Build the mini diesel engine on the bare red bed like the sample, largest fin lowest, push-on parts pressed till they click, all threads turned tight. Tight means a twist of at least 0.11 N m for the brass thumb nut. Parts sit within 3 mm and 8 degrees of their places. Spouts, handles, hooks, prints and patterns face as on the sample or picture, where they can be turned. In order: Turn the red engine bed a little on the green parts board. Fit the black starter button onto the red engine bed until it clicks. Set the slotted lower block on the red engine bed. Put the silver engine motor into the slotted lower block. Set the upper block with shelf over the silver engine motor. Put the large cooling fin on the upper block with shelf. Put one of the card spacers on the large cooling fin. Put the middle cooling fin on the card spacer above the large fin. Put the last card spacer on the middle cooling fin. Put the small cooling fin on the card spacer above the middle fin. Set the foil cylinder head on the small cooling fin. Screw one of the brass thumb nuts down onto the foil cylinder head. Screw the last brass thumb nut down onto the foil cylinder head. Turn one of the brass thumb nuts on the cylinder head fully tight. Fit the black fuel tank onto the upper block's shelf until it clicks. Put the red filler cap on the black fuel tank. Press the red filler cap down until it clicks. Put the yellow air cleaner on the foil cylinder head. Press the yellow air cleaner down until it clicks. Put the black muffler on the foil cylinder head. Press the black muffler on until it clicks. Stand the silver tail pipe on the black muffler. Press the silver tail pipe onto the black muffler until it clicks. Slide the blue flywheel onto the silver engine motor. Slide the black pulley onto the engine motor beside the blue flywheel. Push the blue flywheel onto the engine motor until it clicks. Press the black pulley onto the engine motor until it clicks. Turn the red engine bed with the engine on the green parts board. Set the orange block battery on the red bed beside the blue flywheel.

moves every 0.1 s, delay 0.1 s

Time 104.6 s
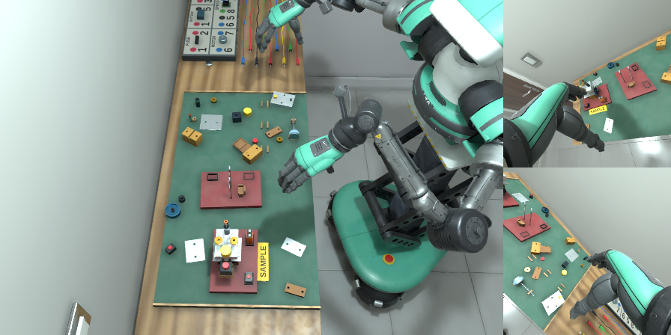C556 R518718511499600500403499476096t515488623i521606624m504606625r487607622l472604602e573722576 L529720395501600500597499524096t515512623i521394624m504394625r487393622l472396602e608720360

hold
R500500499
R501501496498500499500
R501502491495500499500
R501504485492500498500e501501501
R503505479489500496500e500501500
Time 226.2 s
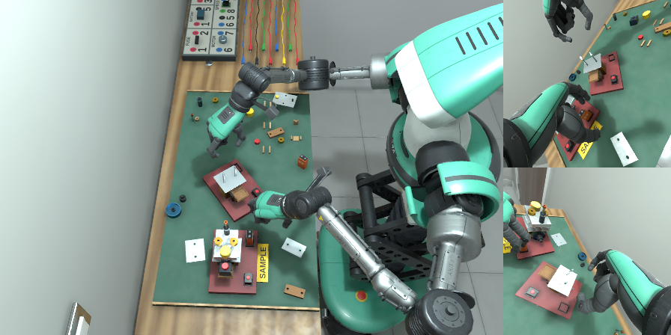C556 R480743436502600497417500445033t515514615i515580616m506544574r490541566l479539559e545743506 L510760389501600499586499448063t515493624i524414625m507415625r490460566l478461560e582711309

R511530551501504500500t500501499i500499499m500500499r500500499l500500499e525522544
R521534551500504500500t500494498i500506498m500500502r500500502l500500502
R530532549500504500500m500500501l500500501
R538531545500504500500
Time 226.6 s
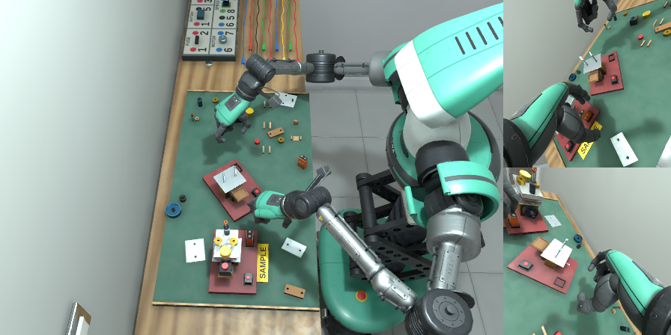C556 R485754456501600497414499450034t515514614i515580615m506544573r490540565l479540559e557752524 L510760389501600499586499448063t515493624i524414625m507415625r490460566l478461560e582711309

R543529543500504500500t500498500
R547528540500504500500
R547529538501504499500
R542530532500503499500
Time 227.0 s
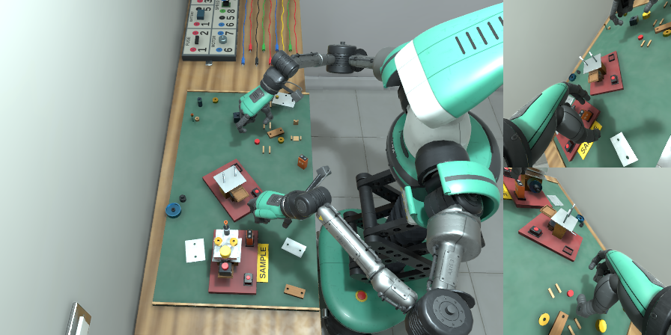C556 R503766474499600498411498455038t515511614i515583614m506543574r490540566l479539559e580756543 L510760389501600499586499448063t515493624i524414625m507415625r490460566l478461560e582711309

R533530526500502499500
R520526516
R509521507
R502512501
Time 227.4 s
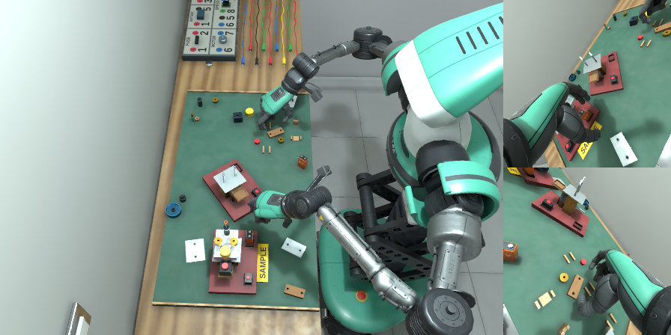C556 R514778483500600498410499457038t515510614i515583614m506543574r490540566l479539559e596752552 L510760389501600499586499448063t515493624i524414625m507415625r490460566l478461560e582711309

R500505500
hold
hold
hold
R499506500500501500500
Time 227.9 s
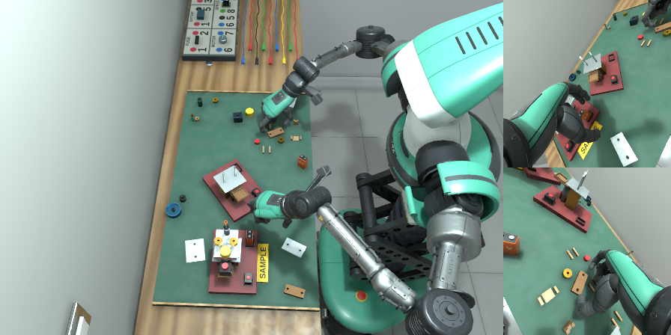C556 R515780483500600498410499457038t515510614i515583614m506543574r490540566l479539559e596752552 L510760389501600499586499448063t515493624i524414625m507415625r490460566l478461560e582711309

R499512501
R500515501
R500513501
R500508500500501500500
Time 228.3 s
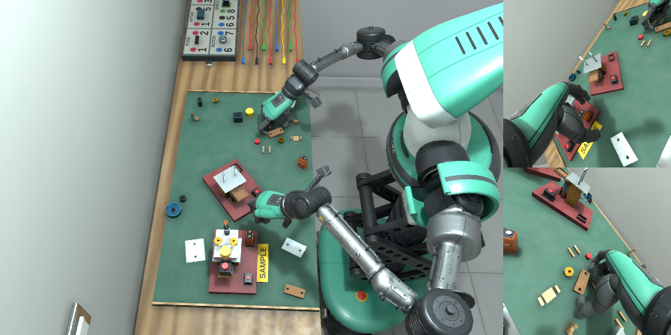C556 R514785483500600498409499458038t515510614i515583614m506543574r490540566l479539559e598753551 L510760389501600499586499448063t515493624i524414625m507415625r490460566l478461560e582711309

hold
hold
hold
R500504500t501506493i501495493
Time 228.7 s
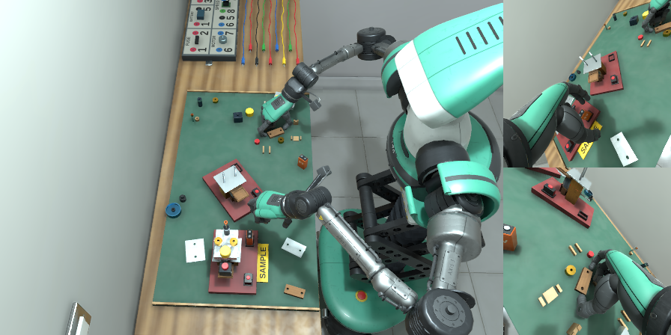C556 R514786483500600498409500459038t515510613i515583614m506543574r490540566l479539559e598753551 L510760389501600499586499448063t515493624i524414625m507415625r490460566l478461560e582711309

R500507500
R500506500i500495495
R500502500t499499502i499499501
Rt499502503i500496501m500500498r500500499l500500499
